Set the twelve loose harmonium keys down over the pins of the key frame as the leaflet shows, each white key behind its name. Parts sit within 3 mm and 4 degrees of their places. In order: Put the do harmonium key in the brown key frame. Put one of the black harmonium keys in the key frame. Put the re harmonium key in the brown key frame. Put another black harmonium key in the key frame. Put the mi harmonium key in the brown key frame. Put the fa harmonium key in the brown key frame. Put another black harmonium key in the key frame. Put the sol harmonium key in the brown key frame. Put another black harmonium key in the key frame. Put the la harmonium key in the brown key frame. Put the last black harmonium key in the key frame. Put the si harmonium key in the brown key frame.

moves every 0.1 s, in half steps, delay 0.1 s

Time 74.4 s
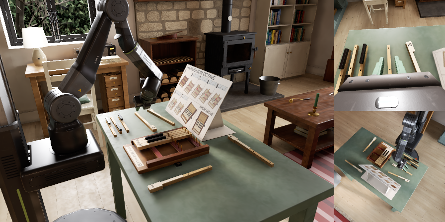C523 R462631566467571562588500547030e449502516

R494534500
R493540502
R494536504
R494528504
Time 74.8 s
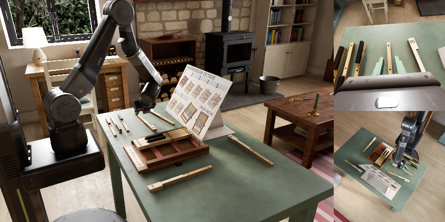C523 R461639567467571563589500546030e455507520

R497518503
hold
R498500499
R498498499500500500470
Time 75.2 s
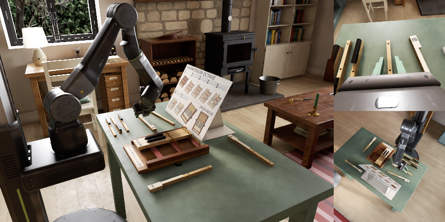C523 R460642568468571563589500546030e456509521

R498500499
hold
hold
hold
hold
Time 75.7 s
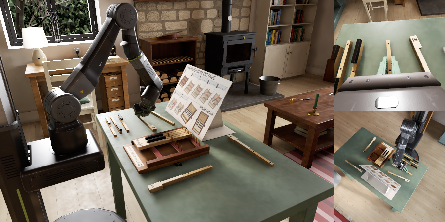C523 R460642568467571563589500546011e456509521

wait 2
R501488496
R506474494501502498500
R514462486501508498500
R523456478500514500500
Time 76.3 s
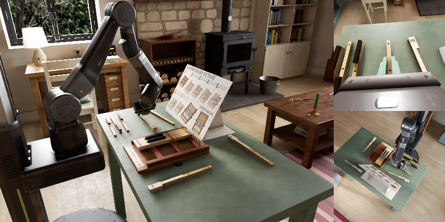C523 R462637566470571564590499544011e453505518

R533456467499522502500
R541460457500528500500
R546464449500532500500
R548470445500536500500
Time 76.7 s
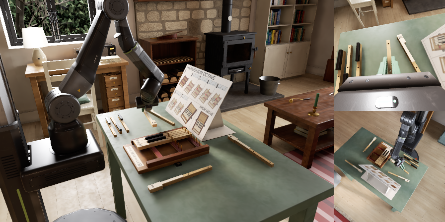C523 R471628557483571569597500524011e449498507

R548474443498538499500
R546476442498538499500
R545480440500536500500
R543486439500536500500
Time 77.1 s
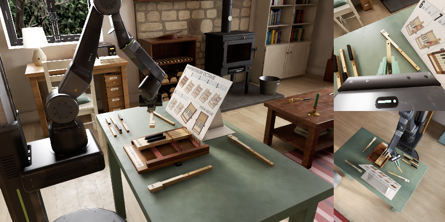C523 R482623545503571570600500496011e446494496

R543488439500538500500
R542488437499536497500
R540488436499536497500
R540490438500538500500
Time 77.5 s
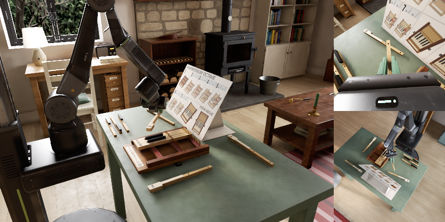C523 R492621531523571567595500468011e443491488

R538494437500538500500
R537494435501536498500
R535494434501536498500
R535496434500538500500
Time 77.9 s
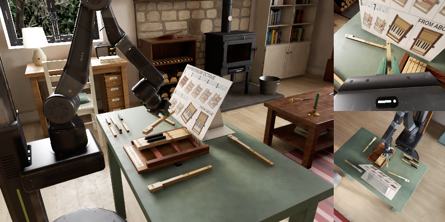C523 R501620516541570558582500443011e442490482

R532500435500538500500
R530502436499536497500
R526506435498536499500
R523510438500536500500
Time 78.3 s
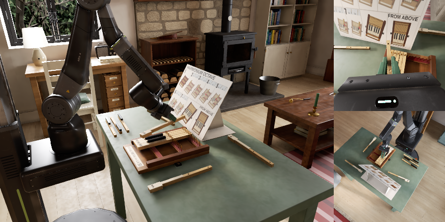C523 R508620502556570544562500422011e442490477

R517514447500534500500
R514518456499528502500
R508518473499520502500
R503516486500512500500
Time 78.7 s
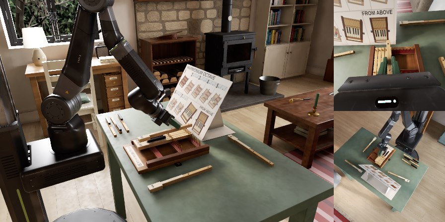C523 R512624492563571531544500410011e446492473

R499508496498506499500
hold
hold
hold
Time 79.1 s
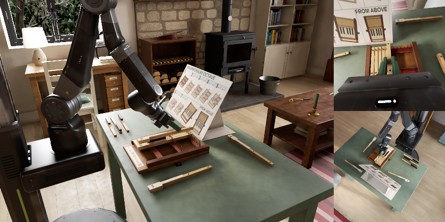C523 R512625492564571529542500409011e447493472

hold
hold
R497500501
R497500503
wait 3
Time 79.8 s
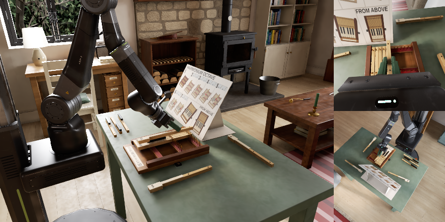C523 R511626492564571529542500409011e447493472

R499502496500498500500
R502504490
R501506492
R499508497
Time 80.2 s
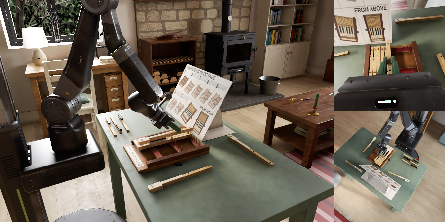C523 R512627490564571530543500410011e449494471

R499510502
R499512502
R498512499
R498514499
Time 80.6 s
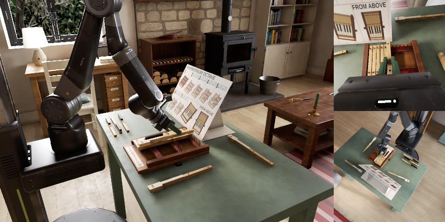C523 R512629490564571530543500410011e452496470

R498514499
R497514501
R497514501
R499512502
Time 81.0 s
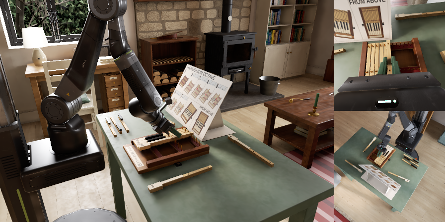C523 R512633490564571530543500409011e456498469

hold
R497502501
hold
hold
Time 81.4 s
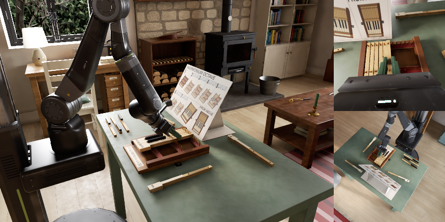C523 R512634490564571530542500409011e457499468

R499498502500500500510
R499498502500500500506
hold
hold
R497496501500498500500
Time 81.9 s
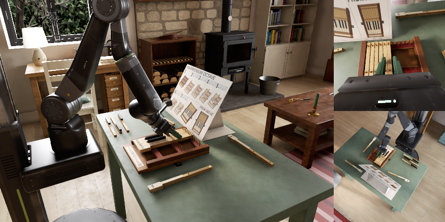C523 R512634491564571530542500409017e457499468

R494482504501496498500
R488466509501490498500
R475462521501474498500
R464466534499460496512
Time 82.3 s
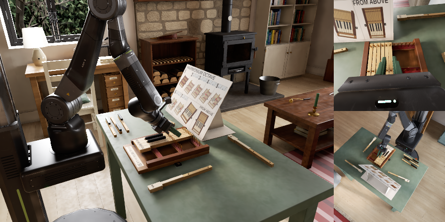C523 R510629492562570534549500413017e451495470

R455472543499446496500
R447478547499436496500
R443484545499434497500
R441488545499432497500
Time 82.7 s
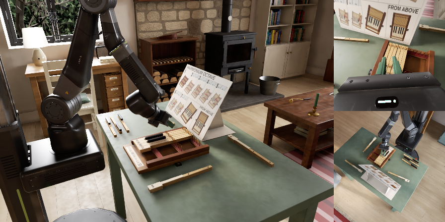C523 R500623501545569558581497441029e446492473

R442490543497432497500
R441492540496432499500
R441492540497432501500
R440494538497432501500
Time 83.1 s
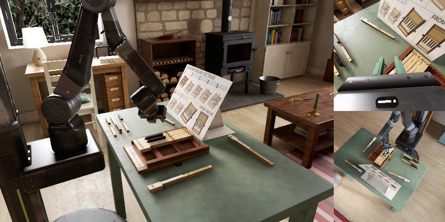C523 R487621510512570571599495489029e447492477

R440496536497432501500
R442496532497434501500
R442498530497434501500
R442498530497432501500
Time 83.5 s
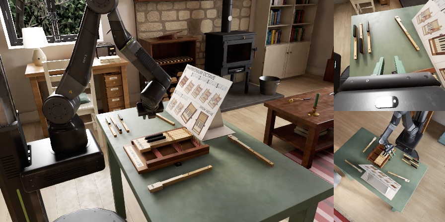C523 R474620517475571566592496539029e448494486

R443498528497432501500
R444498526496434501500
R444498524497434501500
R447498523497434501500
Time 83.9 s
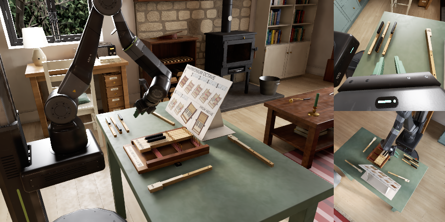C523 R461620523446572542560498580029e448495498

R448500521497434501500
R449500522497432501500
R452500521497432501500
R454502522499434502500
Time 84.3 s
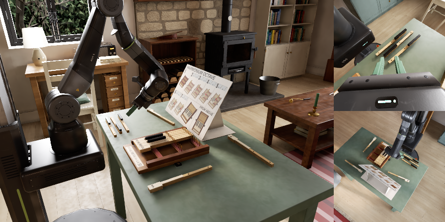C523 R450620528431572508512500599029e444497512

R454502522500434500500
R456502520500434500500
R458502521499434502500
R460502522499434502500
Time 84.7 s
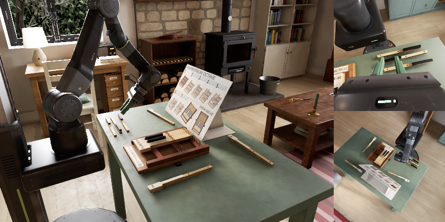C523 R441621533436572472461501592029e435499526

R460502522500434500500
R463504520500434500500
R465506521500434500500
R466508524500434500500
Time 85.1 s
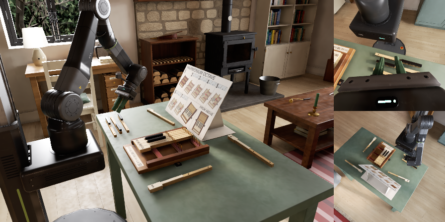C523 R432622538458571444420501561029e421501537

R466508524500434500500
R468508524499434502500
R471510526499434502500
R474512525500434500500
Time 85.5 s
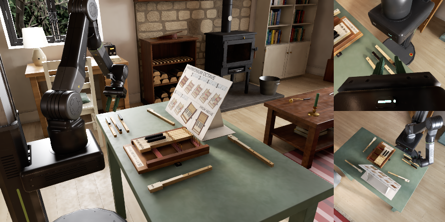C523 R425624544491571430401500513029e405503544

R477512522500440500500
R481514518500448500500
R489516513502458501500
R497514508502470501500
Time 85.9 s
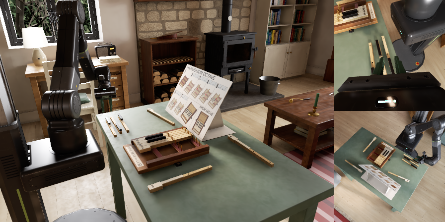C523 R420627549522570432405500469029e393505546

R501506503500486500500
R500502500500496500500
hold
hold
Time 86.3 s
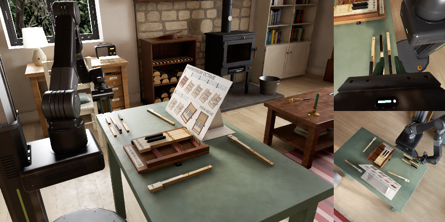C523 R420628550529570435408500460029e391505547

hold
R501498498
R501498496
R502498494
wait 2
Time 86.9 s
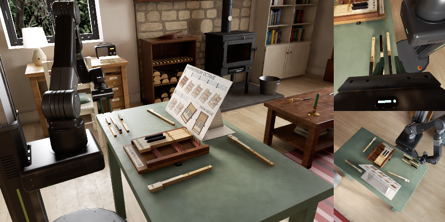C523 R421628549528571435408500460029e391505547

hold
R503518492
R507538488500498500500
R507542486
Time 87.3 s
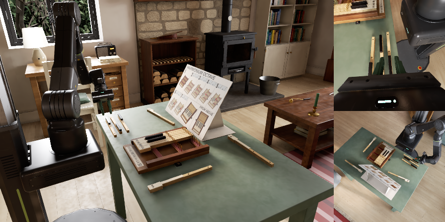C523 R421632548529570435409500459029e391508549

R505536487
R503528491
R503518492
R501508496
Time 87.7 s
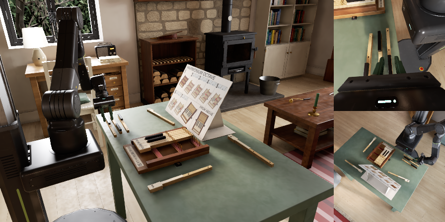C523 R422639546529570435409500459029e391512554

hold
hold
R501500498502498501471
hold
R499500497500500500500
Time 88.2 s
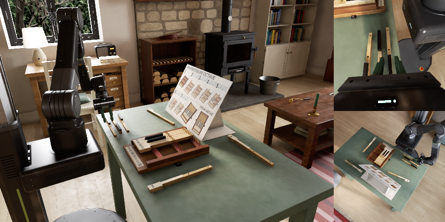C523 R422639546529571436409500458029e391512554

hold
hold
hold
hold
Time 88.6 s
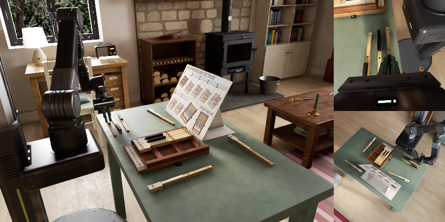C523 R422639546529571436409500459010e391512554

hold
R505486498
R508474496500504500500
R511464487500514500500
R516460480500526500500
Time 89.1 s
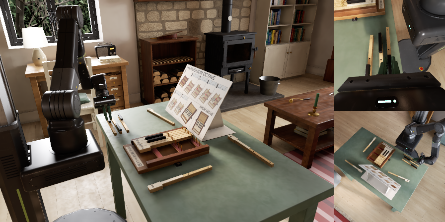C523 R423635545526571434407500463010e394508550

R523462477500538500500
R530466477500546500500
R532476476500550500500
R532484476498554499500
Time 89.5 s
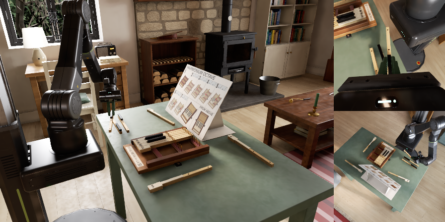C523 R429627540503571430400500496010e406504544

R530488475498556499500
R529488472500556500500
R529486472500556500500
R529486474500556500500
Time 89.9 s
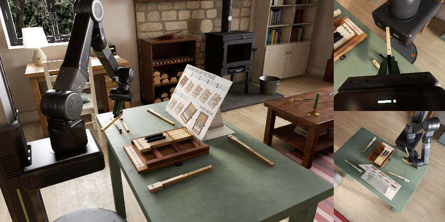C523 R436625535473571435408500539010e421503539

R527488474500556500500
R527488474501556498500
R529488474501556498500
R529488474500556500500
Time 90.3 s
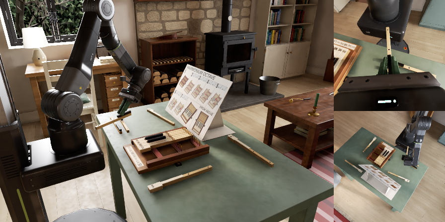C523 R442622529448571453433500574010e434501530

R528490476500556500500
R528492476500556500500
R528492476500556500500
R530492477500556500500
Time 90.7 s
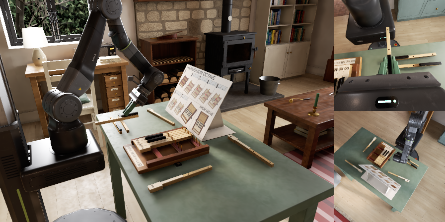C523 R449621525433571480471500596010e443499518

R530492477501556498500
R530494477501556498500
R530494477500556500500
R533494478500556500500
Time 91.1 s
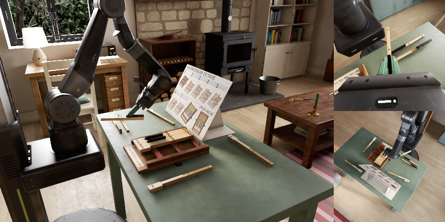C523 R456619520431571510515500599010e449498505

R534494476501556498500
R532494476501554498500
R532496476501556498500
R532496476500556500500
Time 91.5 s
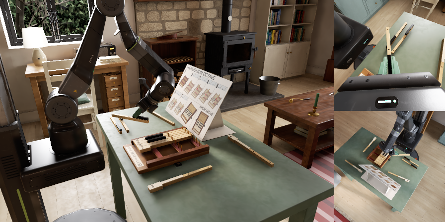C523 R464618515442572539555500583010e450495493

R533494474500556500500
R536496472501556498500
R536496472501556498500
R536496472500556500500
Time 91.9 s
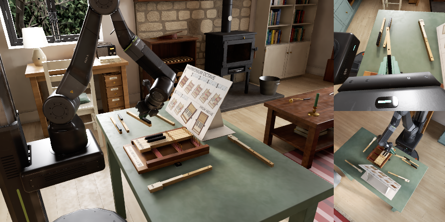C523 R472618509464572560585499552010e448493482

R534498472502556501500
R534498470503556499500
R535498468501556498500
R533498467500556500500
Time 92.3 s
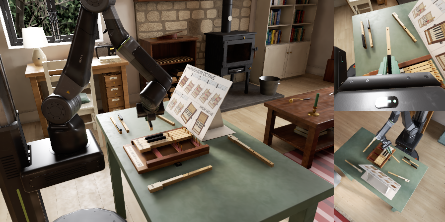C523 R481617502493571570599499511010e444491474

R533500467500558500500
R531500467501556498500
R530502464501556498500
R528502463503556499500
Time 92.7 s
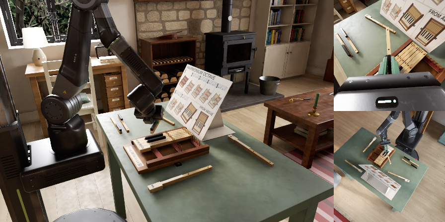C523 R488618494524570567595499467010e440489470

R528504463503556499500
R527506461500556500500
R524508462500556500500
R522508463500556500500
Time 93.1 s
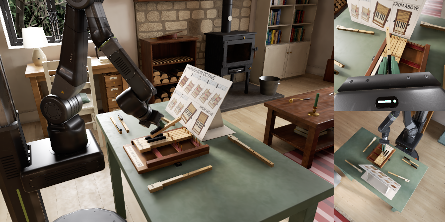C523 R495619486550570551572500431010e437489467

R516512468499550502500
R509514476499542502500
R505514485500530500500
R503510492500518500500
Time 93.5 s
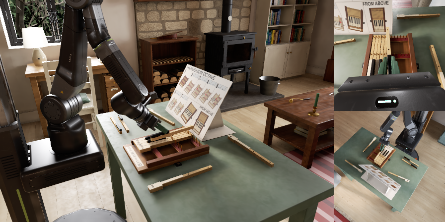C523 R498622480563570533546500411010e438489466

R501506496500510500500
hold
hold
hold
